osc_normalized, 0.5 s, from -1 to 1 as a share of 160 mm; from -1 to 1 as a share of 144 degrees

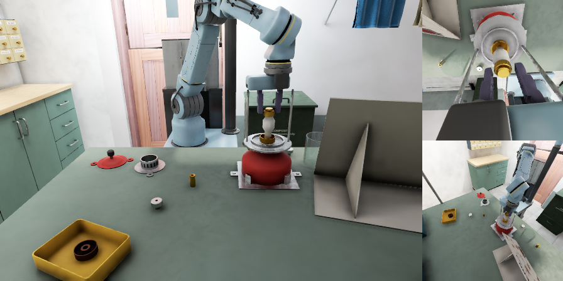R 477 302 202, 1 1 -100, 14 -99 -1, 36. Base. Camera 1184 180 405, -92 -7 -39, -6 100 -3

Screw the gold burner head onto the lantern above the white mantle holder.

[-0.080, -0.064, -0.002, -0.005, -0.004, 0.400, 0.01, 0.000, 0.000, 0.000]
